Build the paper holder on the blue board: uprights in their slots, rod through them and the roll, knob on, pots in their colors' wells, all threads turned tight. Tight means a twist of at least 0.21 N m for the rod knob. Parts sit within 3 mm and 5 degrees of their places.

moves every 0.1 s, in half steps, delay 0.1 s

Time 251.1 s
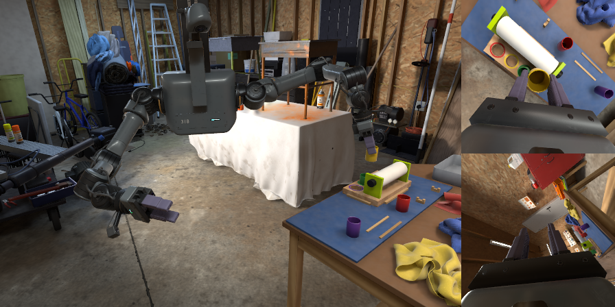C520 R462596410591500459517591538040e377603510 L639605526532594488464500407041e602526606

L543554563500486500500
L537564552500486500500
L533566543499488498500
L521556529499492498500
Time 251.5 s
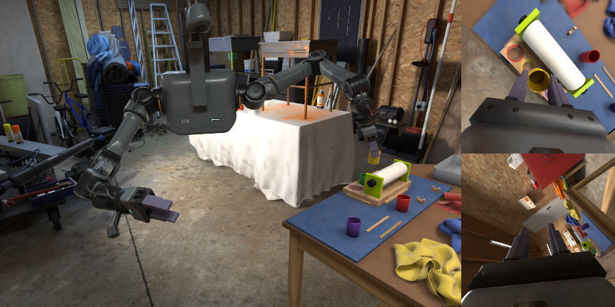C520 R462596410591500459517591538040e377603510 L648617539533594492475500403041e601525609

L512540518
L508520509500498500500
hold
L500500500
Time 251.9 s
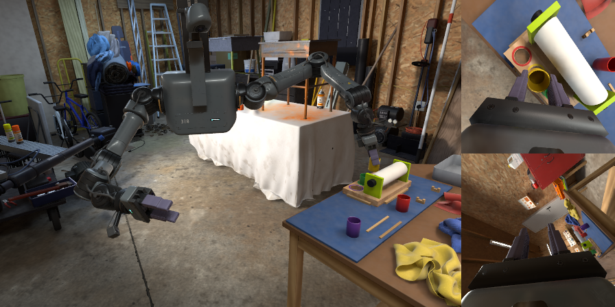C520 R462596410591500459517591538040e377603510 L650624543533594492478500402041e601526609

hold
hold
hold
L500518500
L502536499
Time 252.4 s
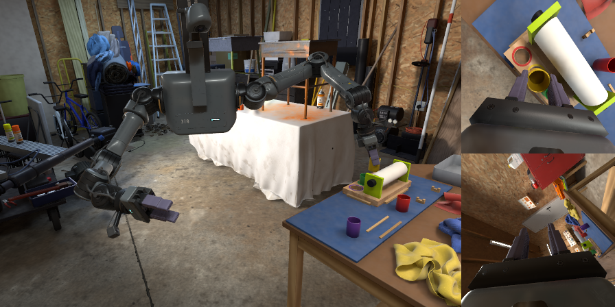C520 R462596410591500459517591538040e377603510 L650626543533594492478500402041e602527609

L502544499
L500542500
L500536500
L500530500
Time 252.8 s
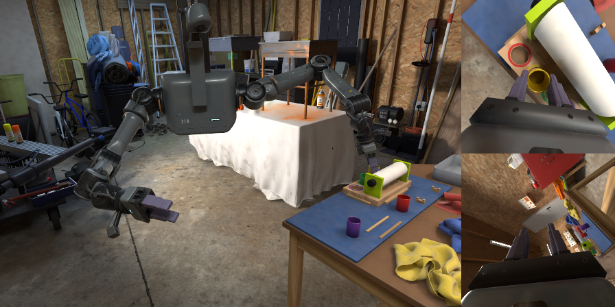C520 R462596410591500459517591538040e377603510 L651635542533594492478500402041e604530606

L500526500
L500522500
L500514500
hold
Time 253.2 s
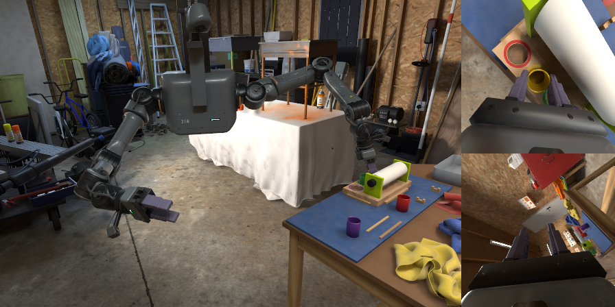C520 R462596410591500459517591538040e377603510 L651639542534594492478500402041e604532605

hold
L498504501501500502510
L498504501501500502506
hold
hold
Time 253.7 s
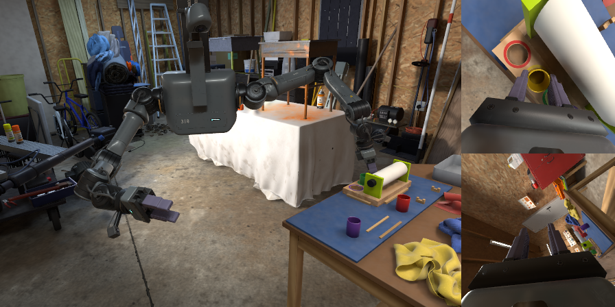C520 R462596410591500459517591538040e377603510 L651639542533594492478500402041e604532605

hold
hold
hold
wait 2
L498482501
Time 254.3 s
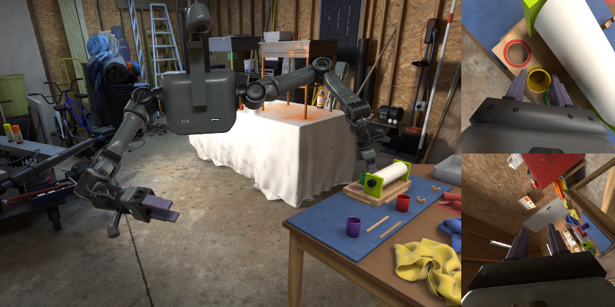C520 R462596410591500459517591538040e377603510 L650640542533594492478500402047e605532605

L496460501
L493438501
L493426501
L496424501
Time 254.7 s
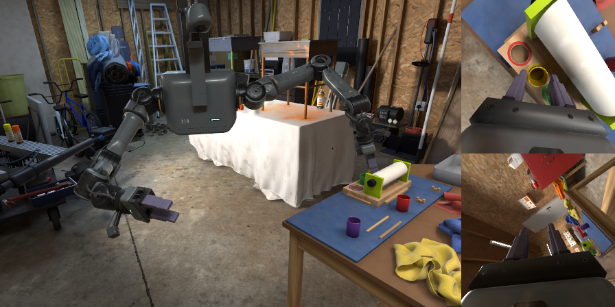C520 R462596410591500459517591538040e377603510 L649629543533594492478500402047e602526608

L497430500
L500446500
L500462500e495492509
L500482500
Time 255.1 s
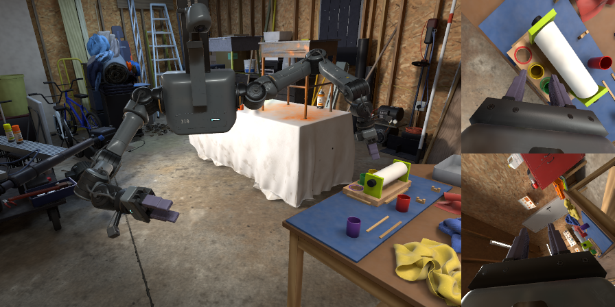C520 R462596410591500459517591538040e377603510 L649616543533594492478500402047e599522611

hold
hold
L500500500
B500500499
B500500491
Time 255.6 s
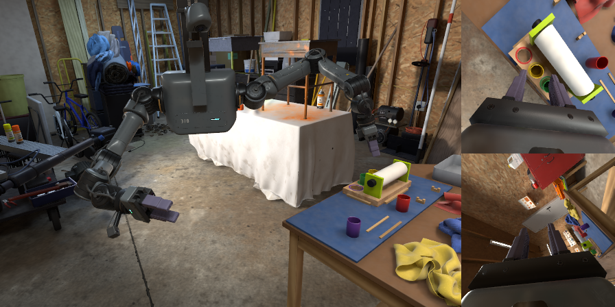C520 R462596410591500459517591538040e377603510 L649614543533594492478500403047e599522611

B500500475
B500500458
B500500446
B500500438
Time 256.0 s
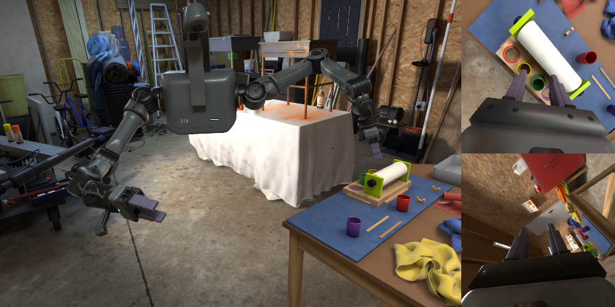C520 R445596410587500451521591537040e368603521 L644614526532594489469500405047e600522595

B500500436
B500500439
B500500448
B500500460
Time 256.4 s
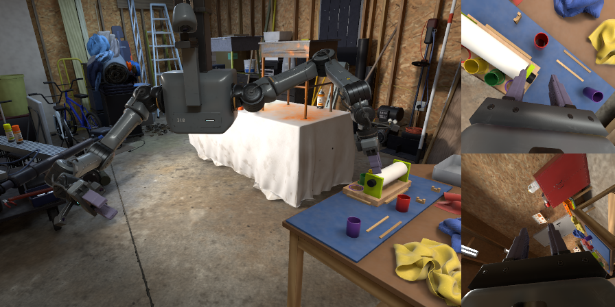C520 R411596417576500435527591532040e357603540 L628614492529594484451500413047e599522570

B500500477
hold
hold
hold
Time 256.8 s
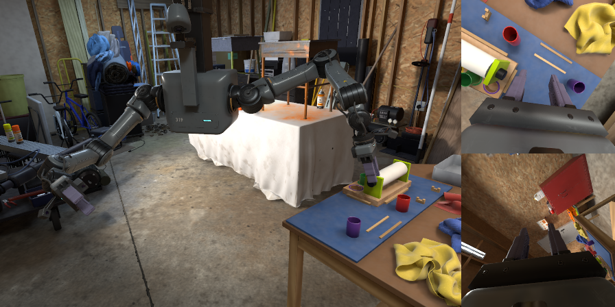C520 R401596421572500431529591530040e355603544 L622614483529594482446500416047e598522564

hold
hold
L483500483500506500513
L465500464500514500500
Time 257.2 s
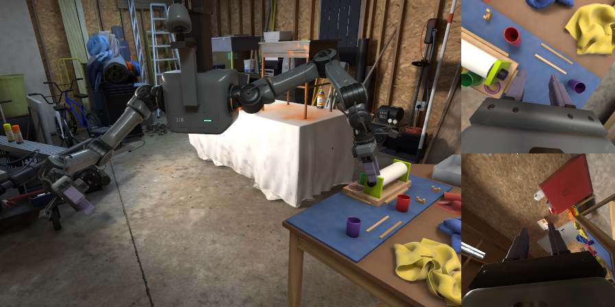C520 R401596420572500431529591530040e355603544 L622614483528594482446500416047e598523563

L449510447500520500500
L437522435500522500500
L431534432500524500500
L436544434500524500500
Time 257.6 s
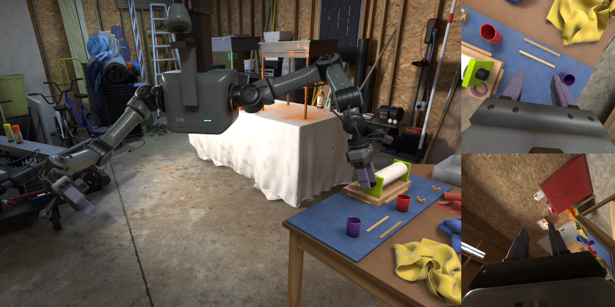C520 R401596420572500431529591530040e355603544 L610617470525594478434500425060e600530553

L441550440500522500500
L447552448500520500500
L460544460497516500500
L473532473497510500500
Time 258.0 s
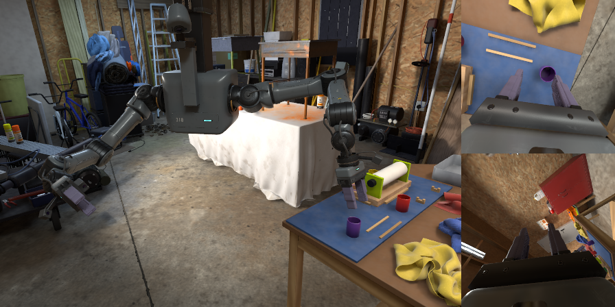C520 R401596420572500431529591530040e355603544 L597628457521594474422500437060e601543543

L487516487500504500500
hold
L502500499
hold
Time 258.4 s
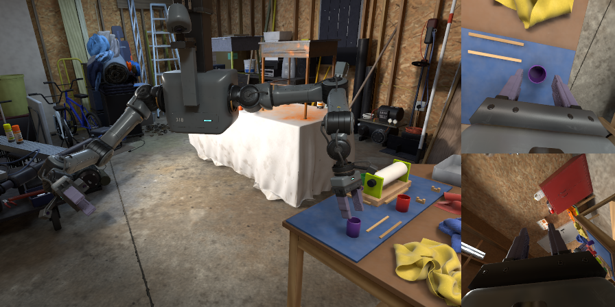C520 R401596420572500431529591530040e355603544 L595631455520594473420500439060e601546541

hold
hold
L503520497
L506540495
L505546496499502498500
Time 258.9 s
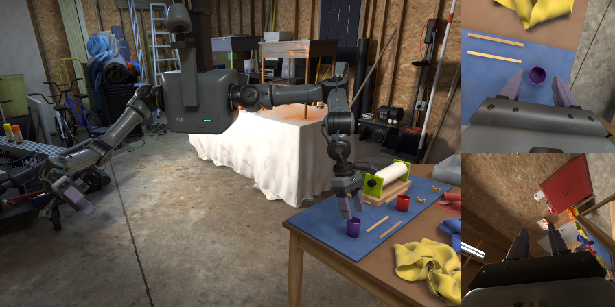C520 R401596420572500431529591530040e355603544 L595635454520594473420500439060e600549540

L503538497
L502522499
hold
hold
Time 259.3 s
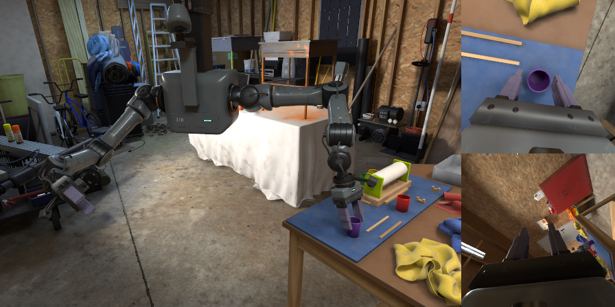C520 R401596420572500431529591530040e355603544 L596641454521594472420500440060e600550539

hold
L500500500
L500500500500500500460
L500500500500500500460
L500500500500500500460
hold
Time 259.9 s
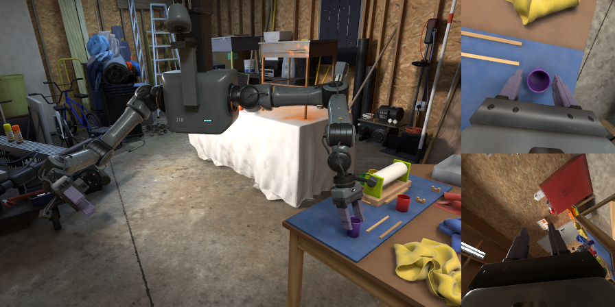C520 R401596420572500431529591530040e355603544 L596641454521594472420500440050e600550539

L500500500500500500460
L500500500500500500490
L500500500500500500490
L500500500500500500490
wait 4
L500474500
L500444500
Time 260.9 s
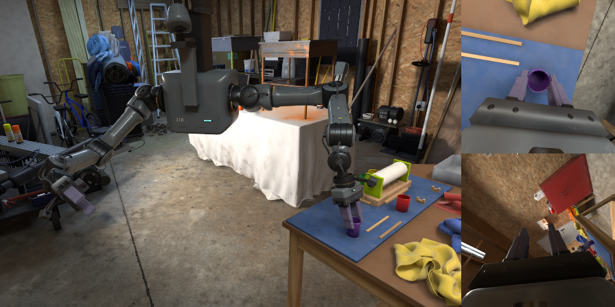C520 R401596420572500431529591530040e355603544 L596641454521594472420500440041e600549540

L502418499
L500404500
L497398500501498502500
L500404500e497476503
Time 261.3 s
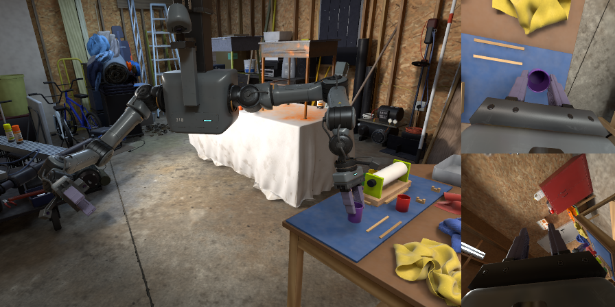C520 R401596420572500431529591530040e355603544 L596622454521594472420500440041e601544542

L500424500e494468499
L500446500e494470499
L499472498e496482498
hold
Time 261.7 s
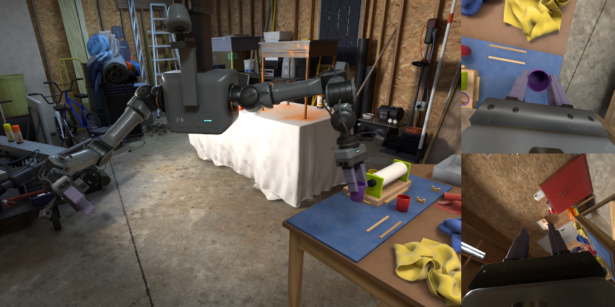C520 R401596420572500431529591530040e355603544 L596606454521594473420500439041e600538542

hold
hold
B500500505
B500500517
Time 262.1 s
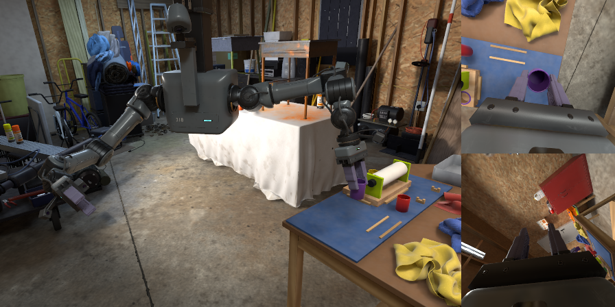C520 R401596420573500431529591530040e355603543 L596606454521594473421500439041e600538543

B500500533
B500500548
B500500558
B500500563
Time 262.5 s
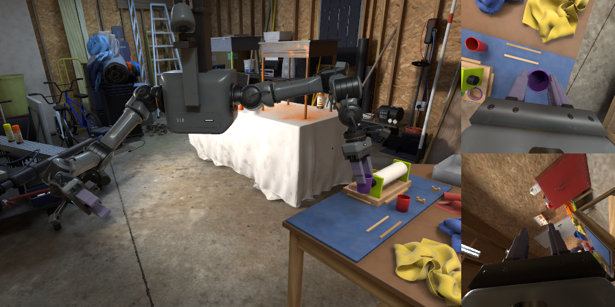C520 R421596414580500440525591534040e363603529 L611606470524594475428500431041e605538562

B500500562
L498500501 B500500556
B500500545
B500500530
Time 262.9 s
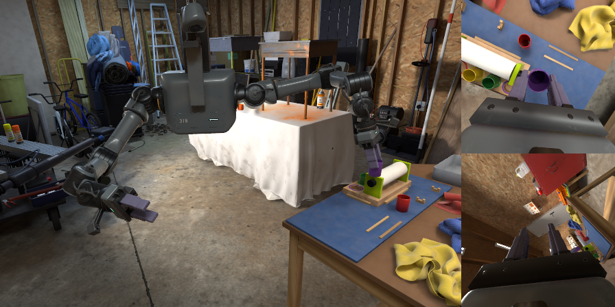C520 R454596410590500456519591538040e375603513 L630606499528594480442500419041e608537587

B500500513
hold
hold
R500500500 L496476508500494500500e492468506 B500500501
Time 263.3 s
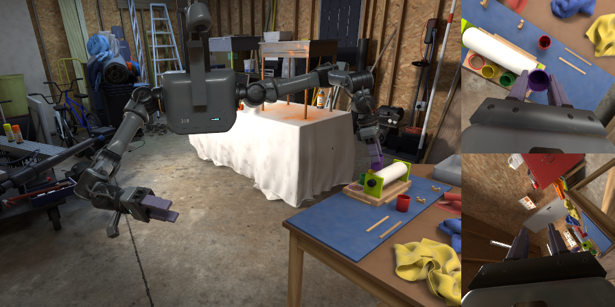C520 R461596410591500459518591538040e376603511 L633606505528594481445500417041e608538590

L491452520500488500500e482432512
L484458537500480500500e474422519
L475484551501470502500e472430526
L472530554501470502500e476444517
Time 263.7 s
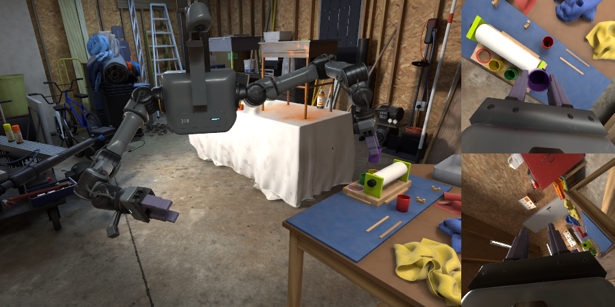C520 R462597410591500459517591538040e377603511 L631599512531594485456500410041e603522595

L477574547501474502500e487472506
L484594537500478500500e503508497
L486592527500484500500
L490572516500490500500
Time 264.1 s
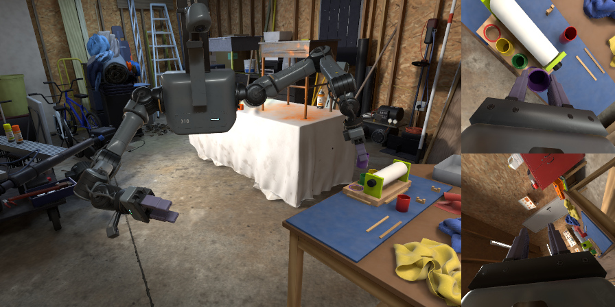C520 R461596410591500459517591538040e377603511 L626615521533594491474500403041e603522595

L495550509500494500500
L497526505
L500508503
hold
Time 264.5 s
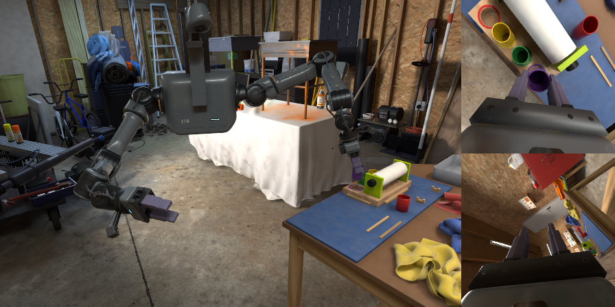C520 R461596410591500459517591538040e377603511 L625624523533594493478500402041e604525594

hold
hold
L500518500
L502538499499500498500
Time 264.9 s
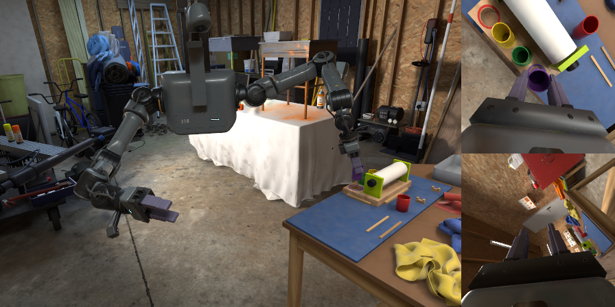C520 R461596410591500459517591538040e377603511 L625626523533594493478500403041e604526593

L502546499
L500542500
L500534500
L500528500
